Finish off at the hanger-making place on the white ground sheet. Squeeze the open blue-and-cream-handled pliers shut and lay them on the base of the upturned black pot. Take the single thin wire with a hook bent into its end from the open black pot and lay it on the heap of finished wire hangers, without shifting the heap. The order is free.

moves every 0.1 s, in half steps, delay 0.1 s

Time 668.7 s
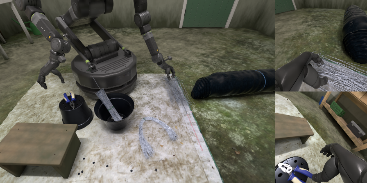C540 R382618406499600500415500447076t515501625i521592626m504592625r488592622l473591609e356527465 L573670495527585455431484429043t515482625i524425626m507424625r490460566l478461559e510561523

L492436503e443494574
L481418505e436488586
L461408510
L451414514500500500500
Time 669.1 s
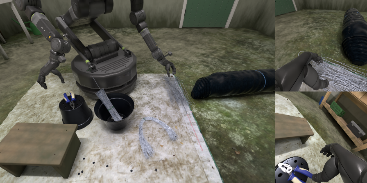C540 R382618406499600500415500447076t515501625i521592626m504592625r488592622l473591609e356527465 L571657496527585455432484429060t515491625i524416626m507416625r490460566l479461560e496559539

L453432513e454474568
L466454508e483478556
L483478504e500486535
hold
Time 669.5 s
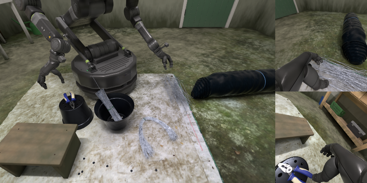C540 R382619406499600500415500447076t515501625i521592625m504592625r488592622l473591609e356527465 L563644499527585455432484429060t515491625i524416626m507415625r490460566l479461560e490555549

hold
hold
hold
Lt505498500i500496500
Lt530482499i501481497m500489502r500501505l500500501
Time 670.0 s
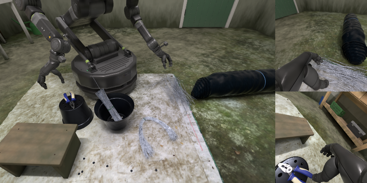C540 R382619406499600500415500447076t515501625i521592626m504592625r488592622l473591609e356527464 L563644499527585455432484429060t515491625i524416626m507415625r490460566l479461560e490554550

Lt551458486i502462488m499464498r498491535l499500514
Lt550436468i502455480m498450490r493449554l492480539
Lt520428455i502463478m498452482r492404531l483438538
Lt489441459i501478483m498466479r494405497l481419510
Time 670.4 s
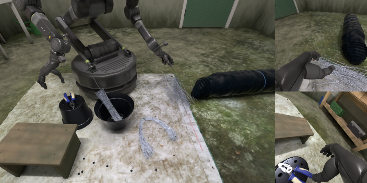C540 R382618406499600500415500447076t515501625i521592626m504592625r488592622l473591609e356527464 L563644499527585455432484429054t572442605i526373611m505373621r486435615l477454588e490554550

Lt481466477i501489489m499482486r499442477l486437487
Lt489486490m500491491l496472483
Lt495497499r500496495l500492493
L491504501501504503500r500497496
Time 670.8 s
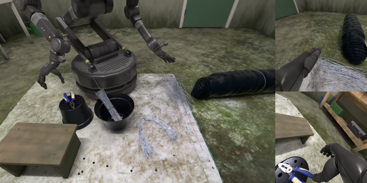C540 R382618406499600500415500447076t515501625i521592626m504592625r488592622l473591609e356527464 L563644499527585455432484429029t557396573i527357597m504347603r483356599l459379587e490554550

L476506501503514508500r500498497l501499499
L459510500505524513500r500497497
L449514498506530516500
L442518497508534516500
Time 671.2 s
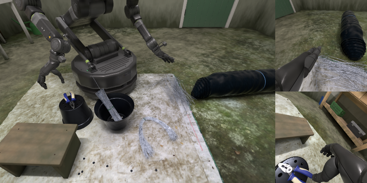C540 R382618406499600500415500447076t515501625i521592626m504592625r488592622l473591609e356527464 L558645499520587455427482434030t555396574i527357597m505347602r483356599l460377586e491553553

L442518499510536517500r500499498
L439516500509536519500r500500499
L440516499507534518500r500501500e532482531
L440516499507536518500
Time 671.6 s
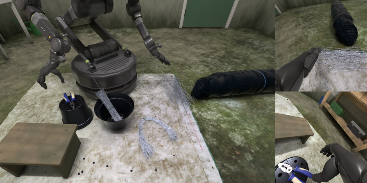C540 R382618406499600500415500447076t515501625i521592626m504592625r488592622l473591609e356527464 L545648499497591458415476453030t555396574i527357597m505346602r483355597l460377585e495549560

L440518499508536516500
L441518497509536519500
L441518497509534519500
L441518497509536519500
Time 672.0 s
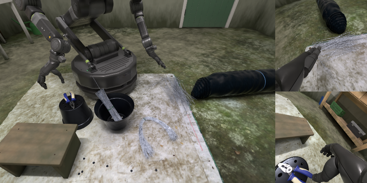C540 R382619406499600500415500447076t515501625i521592626m504592625r488592622l473591609e357527464 L532651498477591466410467473030t555396574i527357597m505346602r483355597l460377585e501547563

L438518498507536518500
L441518497507536518500
L442520497508534516500
L445524496510534517500
